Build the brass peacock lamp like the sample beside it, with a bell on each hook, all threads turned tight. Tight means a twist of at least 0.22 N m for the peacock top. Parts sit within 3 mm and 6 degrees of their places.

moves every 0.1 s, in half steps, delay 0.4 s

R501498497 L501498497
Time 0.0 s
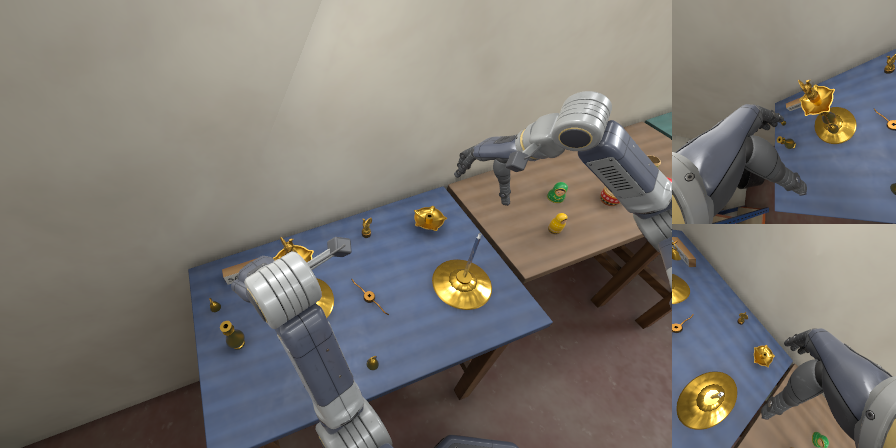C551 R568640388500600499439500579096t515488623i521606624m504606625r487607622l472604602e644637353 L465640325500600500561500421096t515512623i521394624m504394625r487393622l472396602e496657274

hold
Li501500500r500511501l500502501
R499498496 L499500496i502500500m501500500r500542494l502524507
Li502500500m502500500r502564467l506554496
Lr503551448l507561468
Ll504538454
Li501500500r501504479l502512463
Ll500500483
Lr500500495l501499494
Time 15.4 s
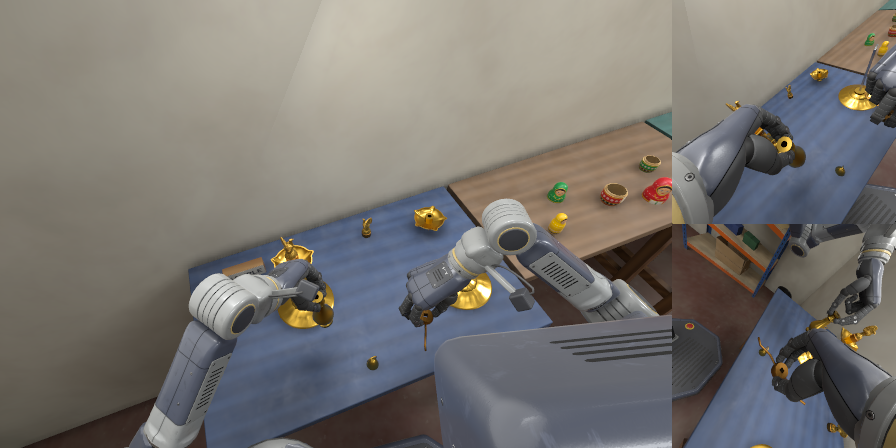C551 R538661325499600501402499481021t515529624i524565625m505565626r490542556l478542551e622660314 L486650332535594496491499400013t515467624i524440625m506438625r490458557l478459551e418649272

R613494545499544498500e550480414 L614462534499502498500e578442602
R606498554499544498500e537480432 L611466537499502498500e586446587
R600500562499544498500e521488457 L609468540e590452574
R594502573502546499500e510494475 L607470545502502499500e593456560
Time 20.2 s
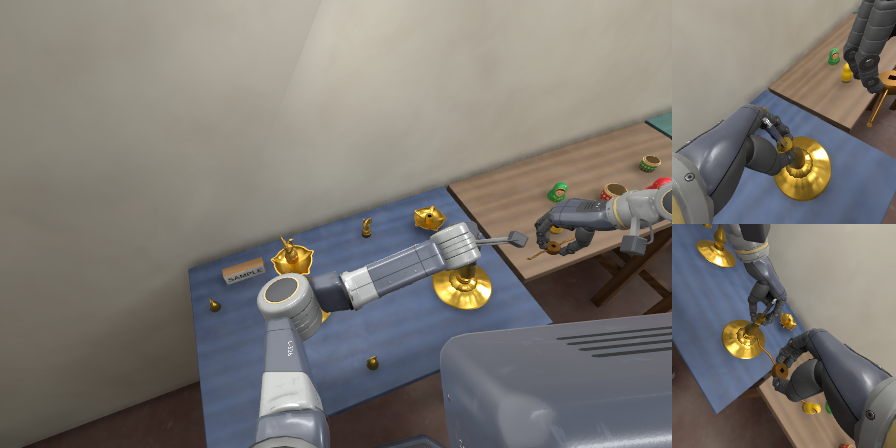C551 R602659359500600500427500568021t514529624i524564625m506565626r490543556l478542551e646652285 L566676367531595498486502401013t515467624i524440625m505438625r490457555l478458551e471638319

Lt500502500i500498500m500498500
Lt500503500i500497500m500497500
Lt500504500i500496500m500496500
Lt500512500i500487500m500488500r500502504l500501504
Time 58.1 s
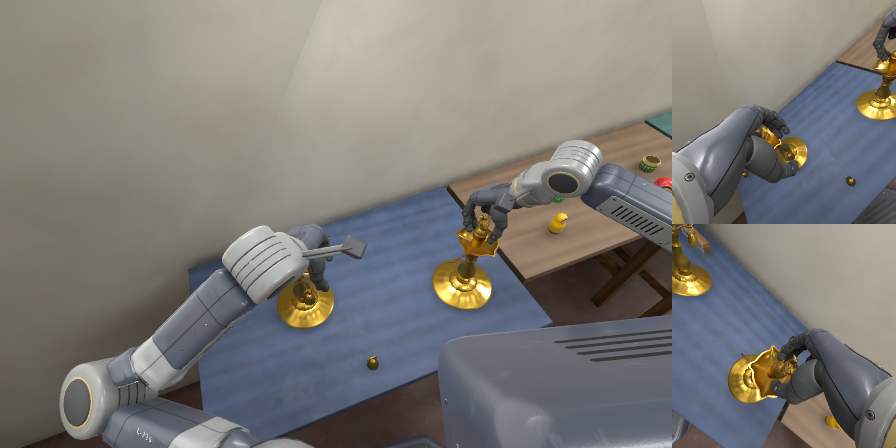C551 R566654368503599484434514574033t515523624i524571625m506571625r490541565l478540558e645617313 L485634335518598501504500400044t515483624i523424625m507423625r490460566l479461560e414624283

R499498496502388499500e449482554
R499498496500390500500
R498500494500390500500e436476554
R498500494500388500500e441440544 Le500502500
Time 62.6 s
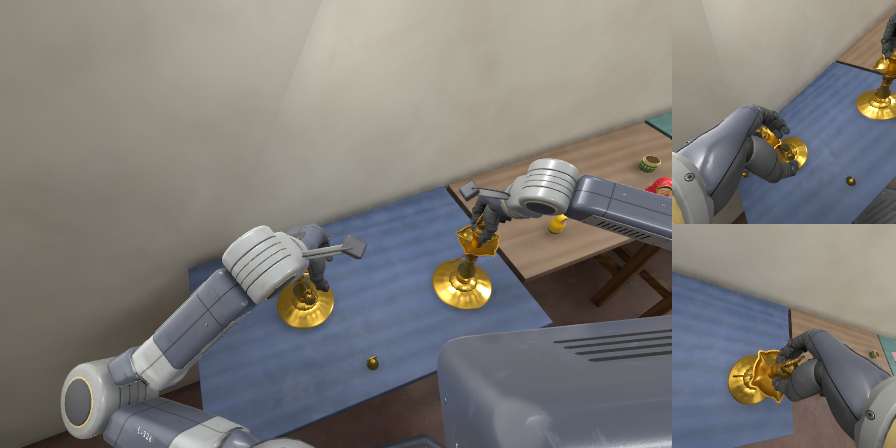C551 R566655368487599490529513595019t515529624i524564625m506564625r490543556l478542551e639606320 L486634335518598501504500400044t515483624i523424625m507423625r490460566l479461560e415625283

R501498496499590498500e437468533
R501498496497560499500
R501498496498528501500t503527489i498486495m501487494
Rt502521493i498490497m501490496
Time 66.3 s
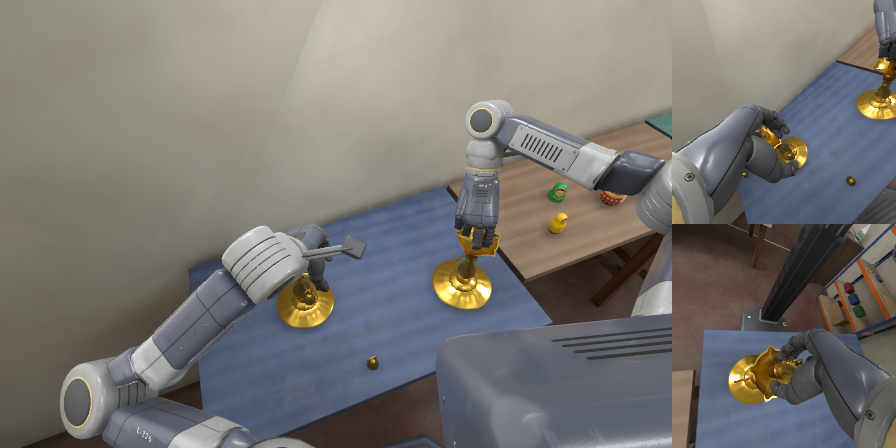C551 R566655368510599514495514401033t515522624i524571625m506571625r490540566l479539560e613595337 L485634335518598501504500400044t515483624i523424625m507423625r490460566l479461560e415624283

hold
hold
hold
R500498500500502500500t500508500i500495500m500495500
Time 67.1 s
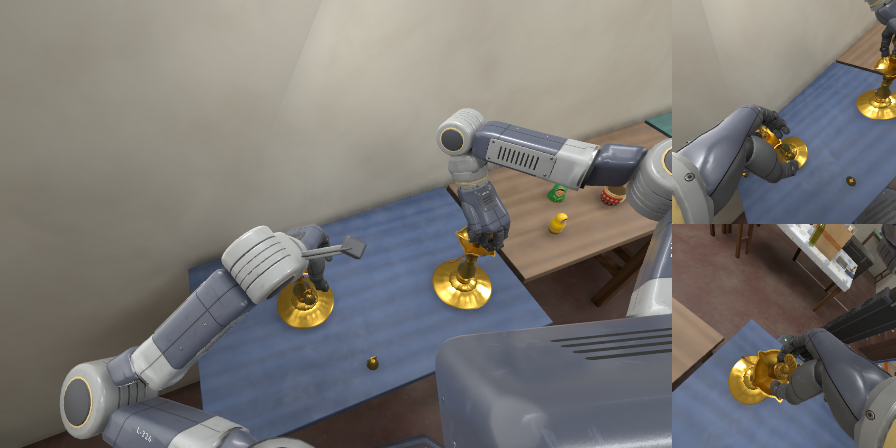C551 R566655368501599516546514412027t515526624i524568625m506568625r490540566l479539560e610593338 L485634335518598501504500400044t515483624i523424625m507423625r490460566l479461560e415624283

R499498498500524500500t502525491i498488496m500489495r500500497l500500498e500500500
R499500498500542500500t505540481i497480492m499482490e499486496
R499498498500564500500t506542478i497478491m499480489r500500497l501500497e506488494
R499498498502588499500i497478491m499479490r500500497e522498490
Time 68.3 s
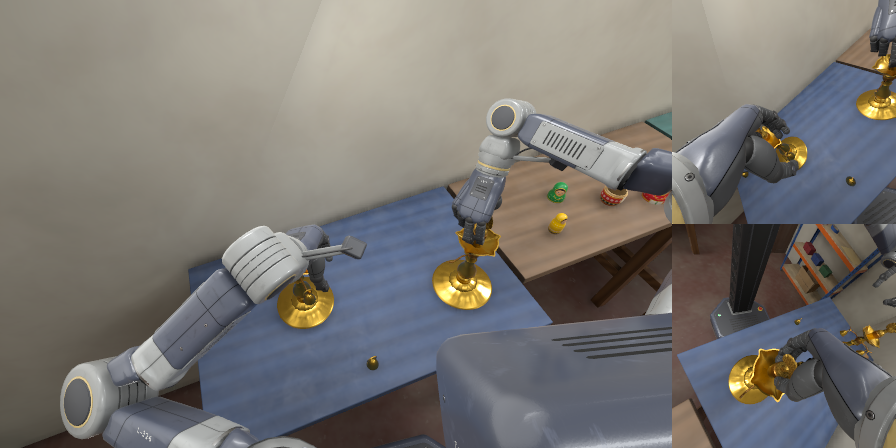C551 R566655368517599501422514439018t513531624i524564625m507564625r490540559l479540554e626598330 L485634335518598501504500400044t515483624i523424625m507423625r490460566l479461560e415624283

R502498499500608500500t506527489i498485495l500501499e543496447
R501498497500602500500t505528489i498484495m500487494r500501499l500501499e527492461
R499498498500598500500t505529488r500502499e520498472
R499498498500594500500t505531487i498482494m499485493e509504488
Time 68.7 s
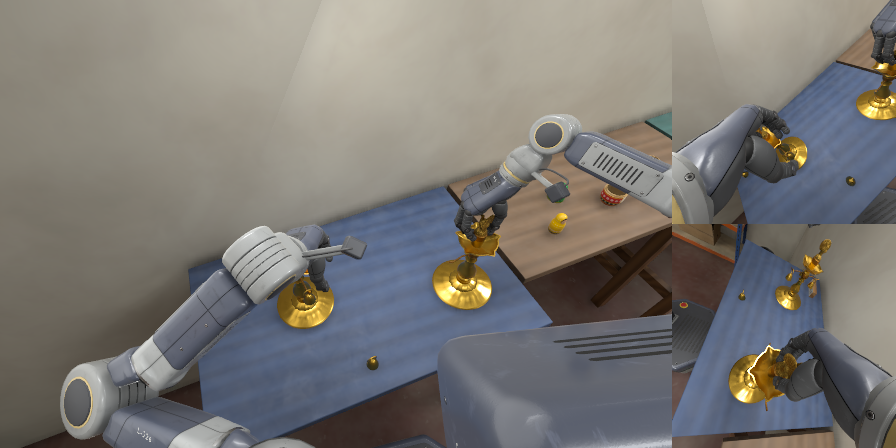C551 R566655368512599489403515520019t515531624i523565625m506564625r490541557l478541552e641602317 L485634335518598501504500400044t515483624i523424625m507423625r490460566l479461560e415625283

R499498498500594500500t506531487i497483494e497496503
R499498498500594500500m499486493e486502520
R499498498499598498500e477532542
R499498498499604498500t506529488i498484494m500487494e462536560
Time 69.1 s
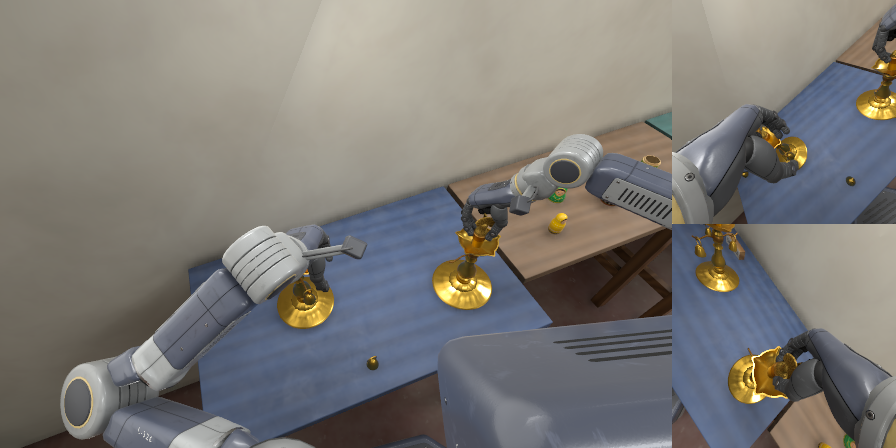C551 R566655368501599484442514580018t515531624i524564625m506564625r490543556l478542551e646601310 L486634335518598501504500400044t515483624i523424625m507423625r490460566l479461560e415624283

R501498497500610500500
R501498497499616498500
R499498498497618499500e420460568
R499498498497618499500e416446557
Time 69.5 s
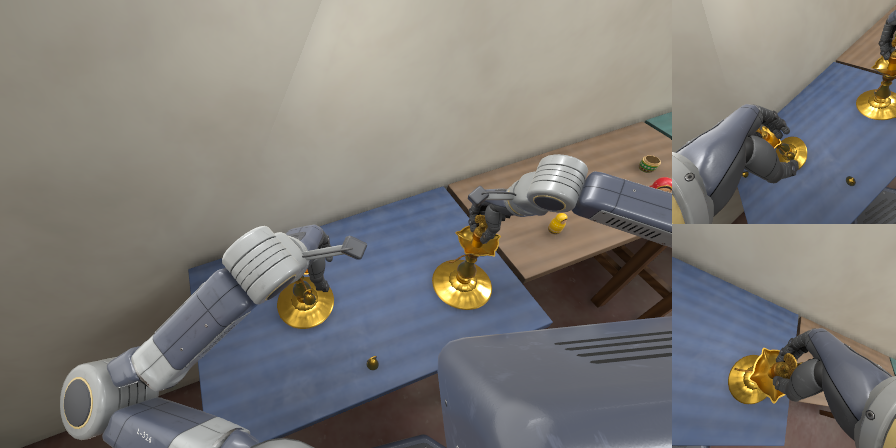C551 R566655367488599488520514597018t514531624i524564625m505563625r490543556l478542551e642606317 L486634335518598501504500400044t515483624i523424625m507423625r490460566l479461560e415625283

R499498498499606498500e423460546
R499498498499588498500e440476534
R499498498497558499500t507530487
R500498500497526499500
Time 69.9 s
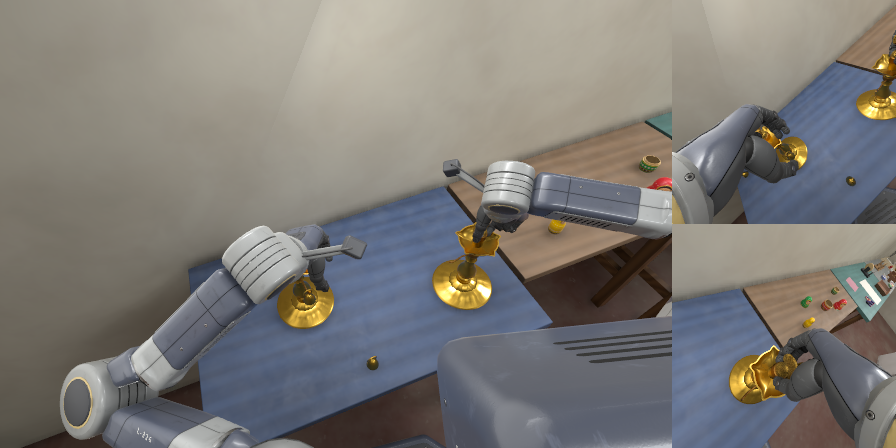C551 R566655367483598500581515556018t514531624i525564625m505563625r490543556l478542551e627599330 L485634335518598501504500400044t515483624i523424625m507423625r490460566l479461560e415624283

hold
R502496499
Rt507529488 Lt500499500i500501500m500501500
R502498499500498500500t504515496i498492498m500494498 L512498504t501495500i500503500m500502500r500500499
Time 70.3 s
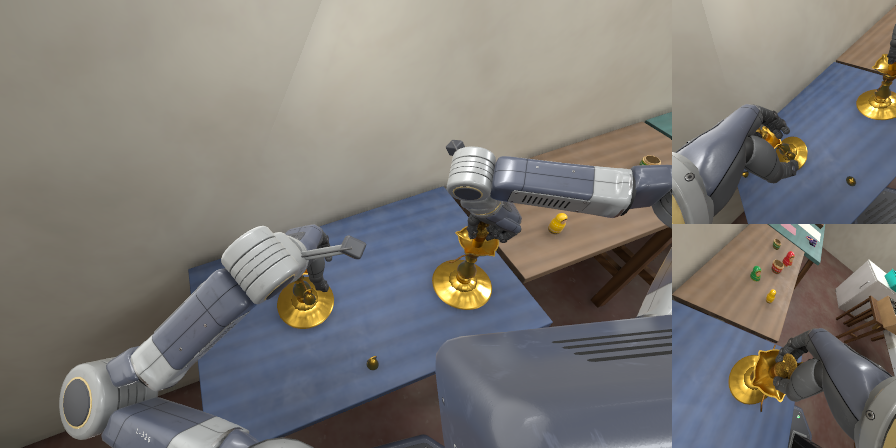C551 R566655367485599507598514515018t514531624i525564625m505564625r490543556l478542551e619596334 L485634335518598501504500400044t515483624i523424625m507423625r490460566l479461560e415624283

R502498499500494500500t500499500i500501500m500501500 L529498511501502496500t502480496i499510498m499509497r500500497l500499498
R502498499497480499500t500498500i500502500m500502500 L552508520501502491500t501494499i500503499m500503499r500500499l501500500
R501498502497460499500t500498500i500503500m500503500 L572522530501502485500t501481495i499511498m500511497r500500498l500500498
R503498501498434501500t500497500i500503500m500504500e539514478 L585538536500504481500t499509502i501497501m500498502r500500502l500500501
R502498499500408500500t500494500i500504500m500505500r500499502l500499502e560532466 L592552538501504478500l500500501
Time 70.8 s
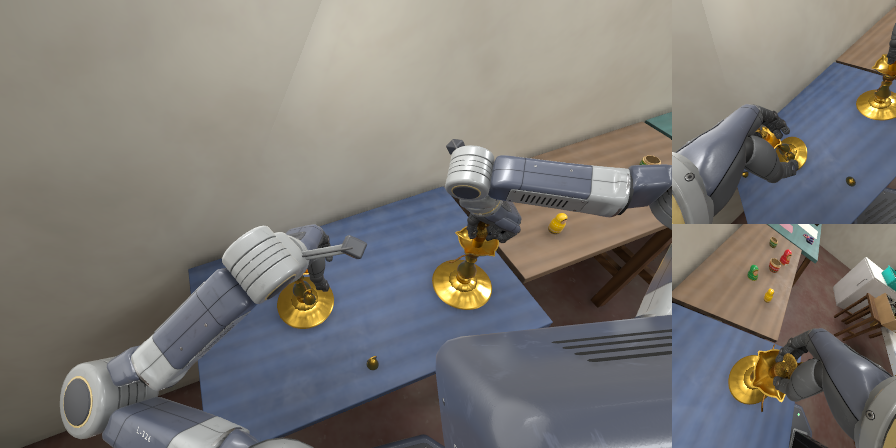C551 R566655367485599507598514517019t514530624i524565625m505564625r490543556l478542551e619596334 L487634336518598501504500400039t515480624i523426625m506425625r490460566l479461560e416624286

R502500499500394500500t501494500m501505500r500499504l500499503 L594558539500504477500
R502500499500390500500t501497500m501502500r500497505l501498506 L594562537502504476500e547558524
R499498498500392500500i499500500m501500500r500499506l500499504e567542443 L592566538502502476500e546558518
R497498499500394500500i499500500r500500504l500500503 L587564537500502477500
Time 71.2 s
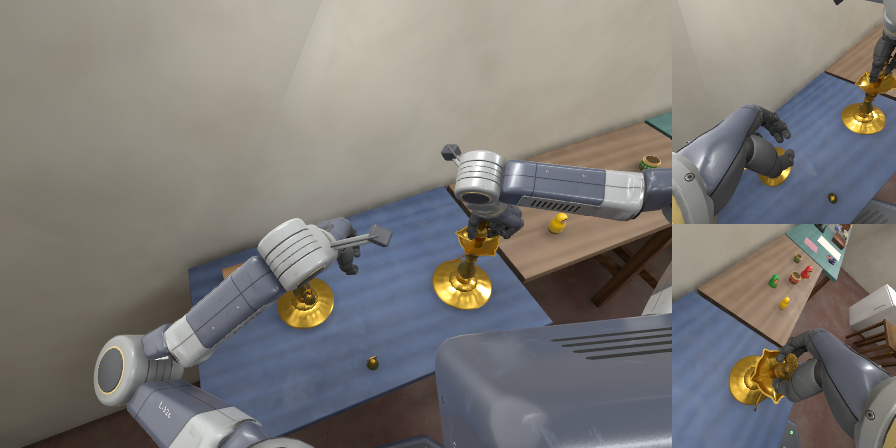C551 R566655368484599498579514560028t514526624i524569625m505569625r490543556l478542551e627599330 L506642344532595500501500400028t515473623i523430625m506430625r490460566l479461559e424631295

R498500501500396500500r500501503l500500502 L585560536501502478500
R498500501500398500500r500500502e530540464 L582556535502502480500
R497498499500398500500 L574550529500502483500
R497498497500400500500r500499501l501500501 L555542519e534524507
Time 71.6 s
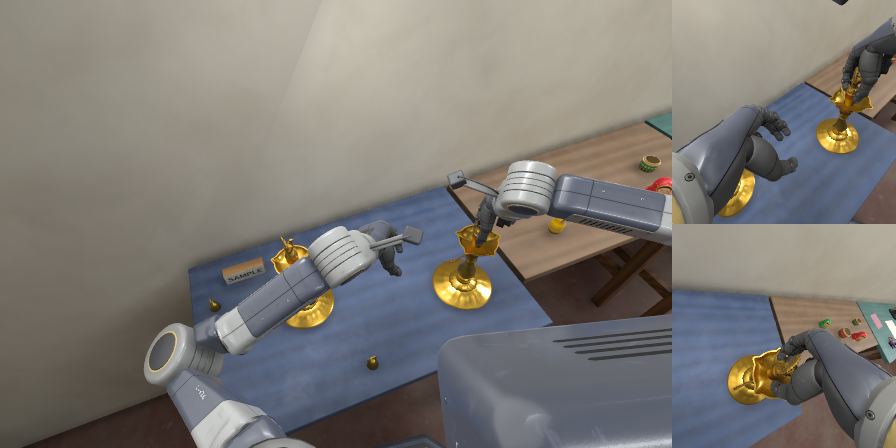C551 R566655368490599487511514598033t515522624i524570625m506571625r490541563l478540557e641607318 L527655353548588498498499400035t515479624i524428625m506428625r490460566l479461560e435643300

R497500497500398500500r500499501 L539538508e525514506
R497500497500394500500 L526532501
R494500496500390500500r500500501l500499501 L518526498501500497500
R494500496500390500500e455510552 L508514497
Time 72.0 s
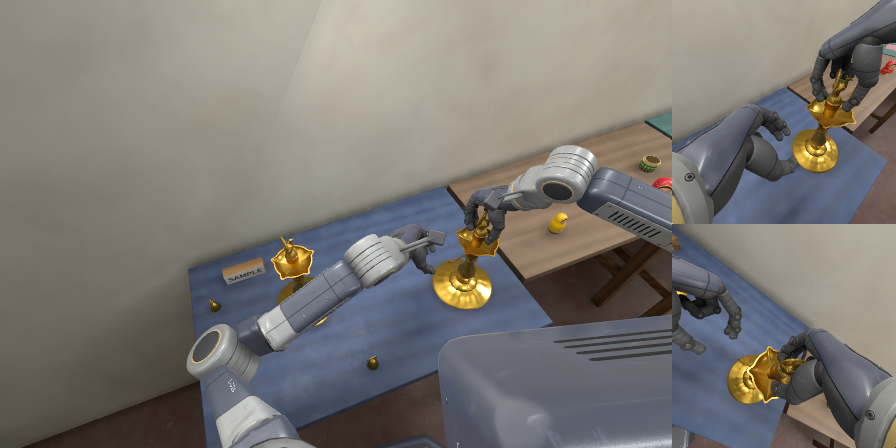C551 R566655368500599483447514584033t515522624i523571625m506571625r490541565l478540558e645616313 L542665359557582497496499400035t515479624i524428625m506428625r490460566l479461560e445651303

R496498495502390499500e451488553
R499496496502388499500e443478556
R499498496500388500500
R498500494500390500500e439456551
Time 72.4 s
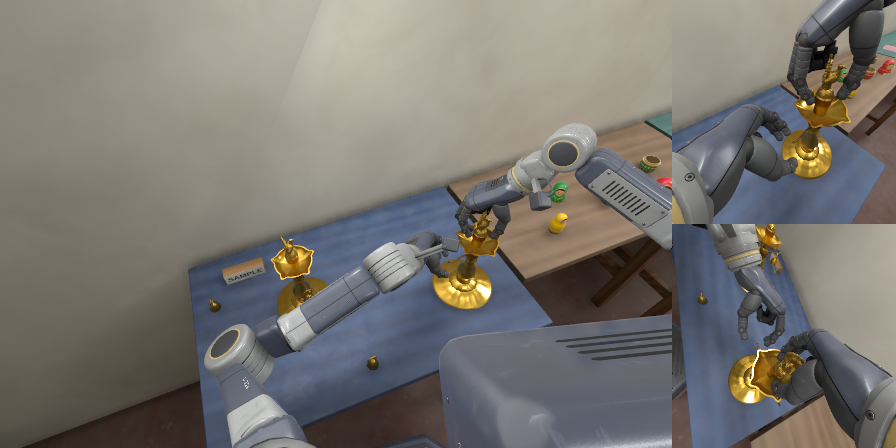C551 R566655368512599488403514521033t515522624i523571625m506571625r490540566l479539559e638621322 L548672359558582498496500400035t515479624i524428625m506428625r490460566l479461560e448654303

R498500494500390500500e442416540
R501498496502390499500e442404529
R501498496502390499500e436408523
R501498496500390500500e440424515
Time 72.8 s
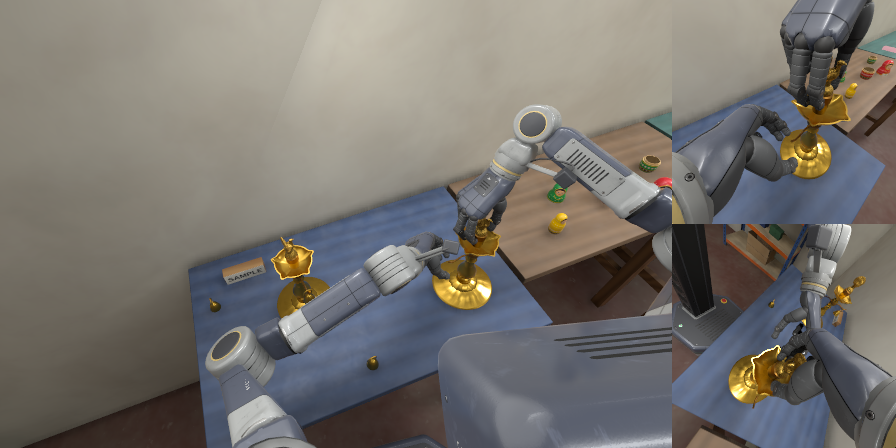C551 R566655368516599500419513442033t515522624i523571625m506571625r490540566l479539560e626615333 L547672359558582498496500400035t515479624i524428625m506428625r490460566l479461560e448654303

R501498496498394501500e453456510
R501498497500410500500
R501498497500432500500
R501498497500464500500
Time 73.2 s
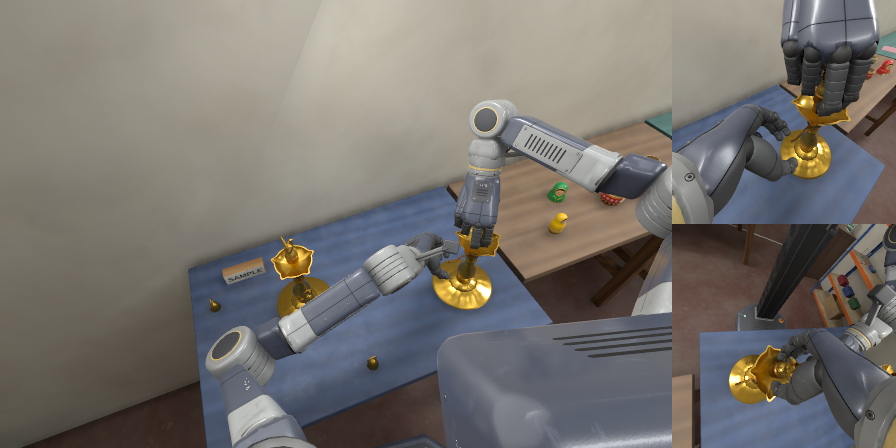C551 R566655368511599513488514402033t515522624i523571625m506571625r490540566l479539560e613596337 L547672359558582498496500400035t515479624i524428625m506428625r490460566l479461560e448654303

R499500498
hold
R499500498500500500500
hold
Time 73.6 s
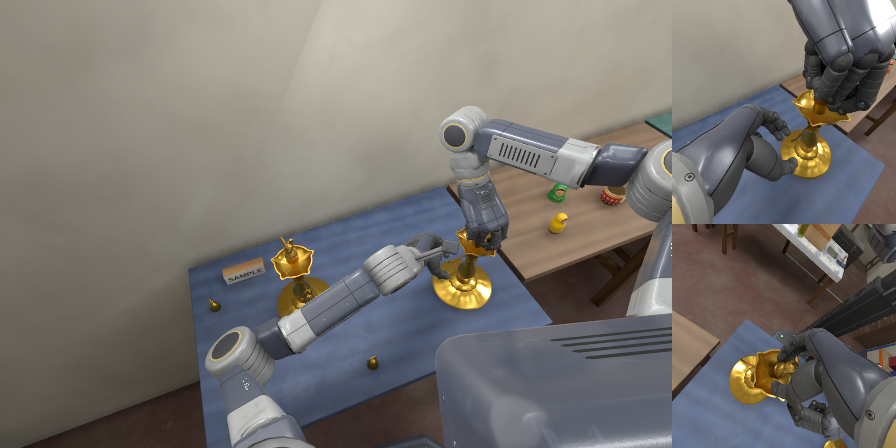C551 R566655368502599516546514412033t515522624i523571625m506571625r490540566l479539560e610594338 L547672359558581498496500400035t515479624i524428625m506428625r490460566l479461560e448654303

hold
R499498496500502500500t500505500i500496500m500496500
R498498494500504500500t500510500e496494499
R498498494500504500500t500504500i500496500m500495500
R499498496500506500500t500504500i500496500m500496500
R499498498500514500500t500498500i500496500m500495500
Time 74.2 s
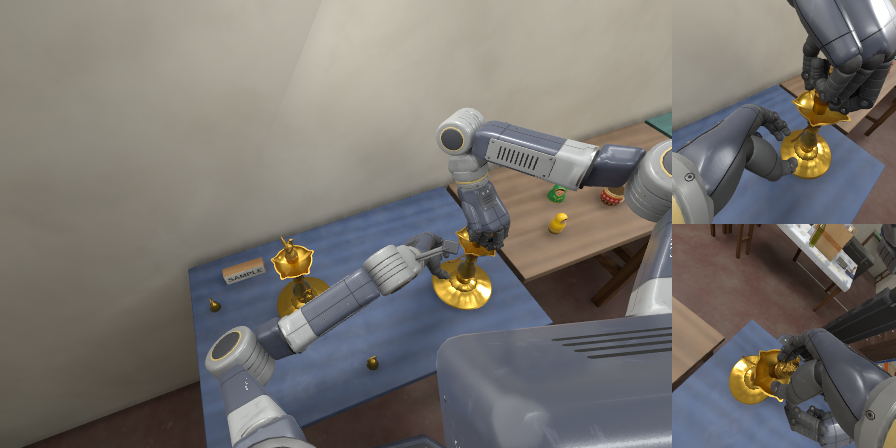C551 R566655368501599516547514413033t515523624i523570625m506571625r490540566l479539560e610594338 L547672359558582498496500400035t515479624i524428625m506428625r490460566l479461560e448654303

R499498498500524500500t500500499i501500500m501500500
R497500499500542500500t502517495i499493498m500493497r500500498l500500499e501494497
R497500499500564500500t504533487i498486495m499486493r500500497l501500497e504484494
R497498499502588499500i497485495m499486494
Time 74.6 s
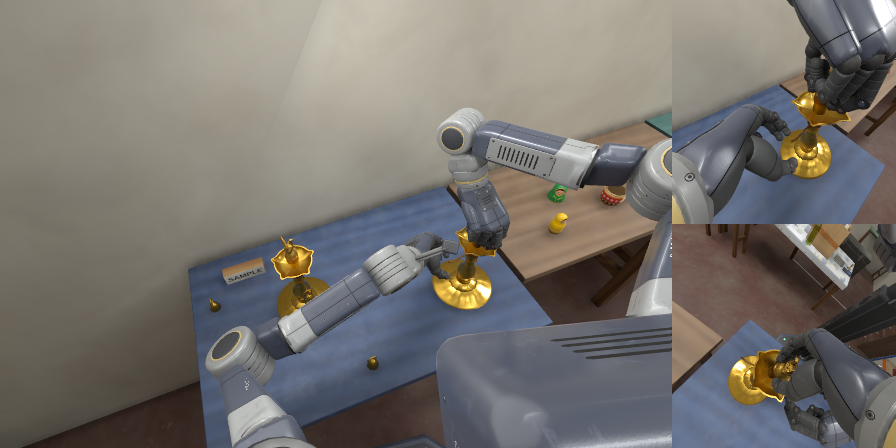C551 R566655368502599516541513410023t515527625i524565626m506566626r490540566l479539560e610593338 L547672359558581498496500400035t515479624i524428625m506428625r490460566l479461560e448654303

R499498498502606499500t506534486i497483494m499484493r500500497l501501497
R499498498501614502500t506532486r500500497l501501497
R499498498501616502500t506531487i498484494m500485493r500500497e568530470
R499498498502618499500t507534484i498482493m500484492r500500497l500500498e577544460
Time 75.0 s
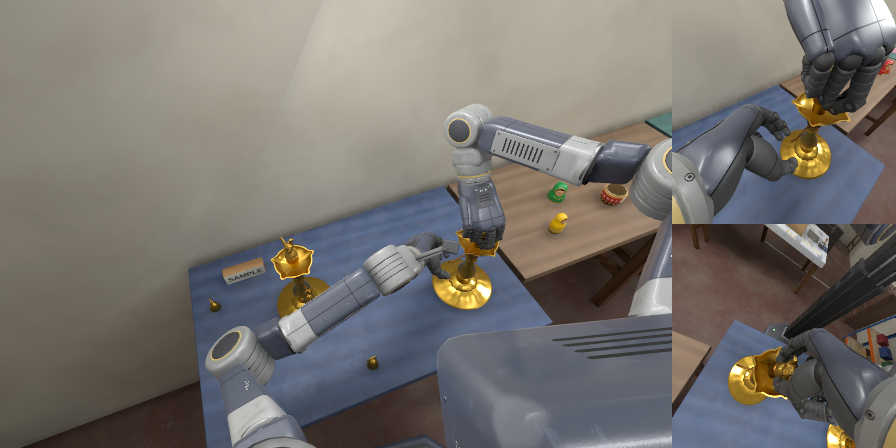C551 R566655368509599514506514401019t513531623i524565625m506564625r490540564l479539558e612592336 L547672360558581498496500400035t515479624i524428625m506428625r490460566l479461560e448654303

R499498498502618499500t508536482i497481492m500482491r500500497l500500498e578544451
R500498500502616499500l500500498
R499498498502616499500t508535483i496482493m500483492r500501498l500501498e562514442
R499498498502612499500t508534484i497481493
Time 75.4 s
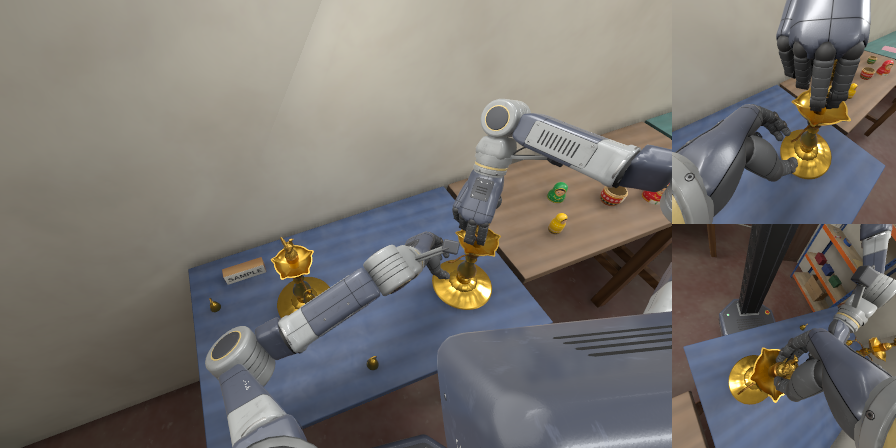C551 R566655368516599503429514431018t513531624i524564625m505564625r490540561l479540555e627598330 L547672360558582498496500400035t515479624i524428625m506428625r490460566l479461560e448654303

R501498497503608501500t507533484m500484492e541496447
R501498497502602499500t507531486i498482494m500485493r499501499l500501499e532498457
R501498497502598499500t506530487e520502472
R499498498500594500500e508496487
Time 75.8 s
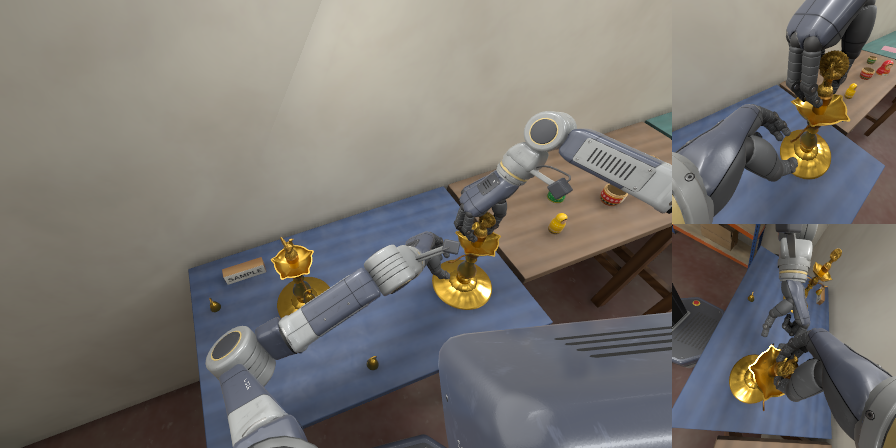C551 R566655368514598489402515510018t513531623i523565625m505564625r491540558l479540552e640601317 L548672359558582498496500400035t515479624i524428625m506428625r490460566l479461560e448654303

R499498496500592500500t506526489i498484494m501487494r500501499e498494501
R499498496500590500500t505523491i498486495m501489495e491504516
R499498496500594500500t505521493i498487496m500490496r500501499e478536540
R499498496500602500500t506525490i497485495m500488494r500501499e463542558
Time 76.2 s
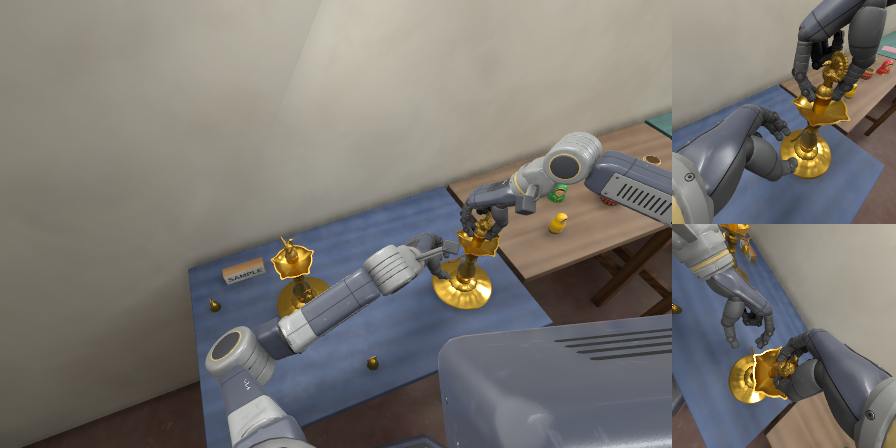C551 R566655368503599484435514575018t514531623i524565625m505564625r490541557l478541551e646601310 L547672359558582498496500400035t515479624i524428625m506428625r490460566l479461560e448654303

R499498496499610498500t506531487i497482494m500485493
R499498496499614498500t507534484i497481493m500484492
R499498496499618498500t507537482i496479492m499482491e424464567
R499498496499618498500e419458560
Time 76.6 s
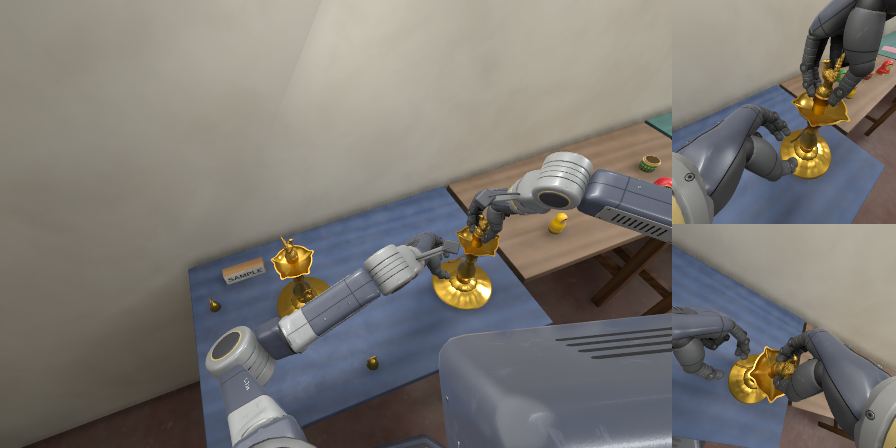C551 R566655367491599486498514599019t514531624i524565625m506564625r490542556l478542551e642606316 L548672360558582498496500400035t515479624i524428625m506428625r490460566l479461560e448654303

R499498496499608498500i496480492e425458545
R499496496499590498500t508536483m499483492e439466532
R499496496499560498500t508535484i497481493m500484492
R501496497498528501500t508533484i497482493e482492509
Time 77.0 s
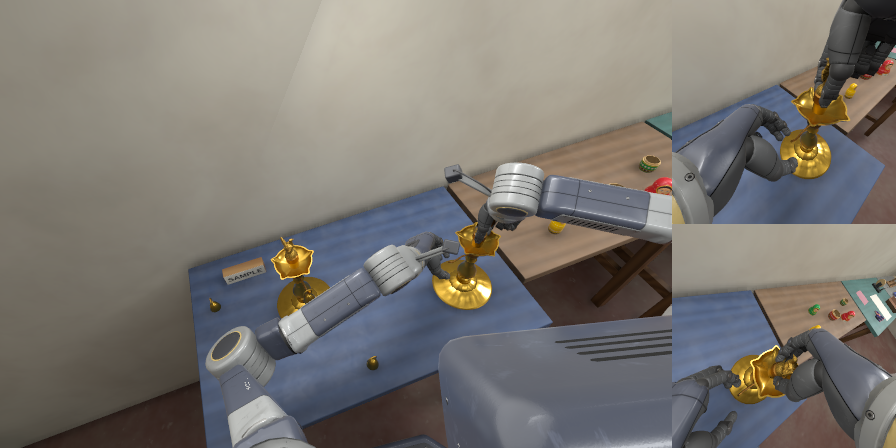C551 R566655367483599497574514566018t514531624i524564625m506564625r490543556l478542551e627600330 L547672359558582498496500400035t515479624i524428625m506428625r490460566l479461560e448654303

R501496497498508501500t508532486m500485493
Rt507532486i498483494
Rt506531486m500486493
R499496498500498500500t503517495i499491498m500493497 L501498496
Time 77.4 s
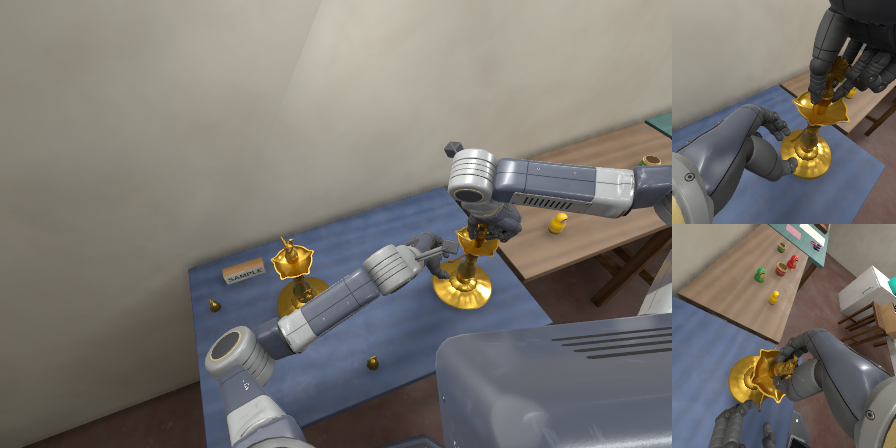C551 R566655367485599507598513517018t514531624i523565625m506563625r490543556l478542551e619595334 L547672360558581498496500400035t515479624i524428625m506428625r490460566l479461560e448654303

R499496498500494500500t499500500i499500500m501500500 L502500493
R500496500500482500500t500498500i499501500m500502500e509508497 L502500489501500502500
R500498500498462501500t500498500i499502500m500503500 L504500488
R500500500498436501500t500497500i500503500m500504500e538516480 L504500488
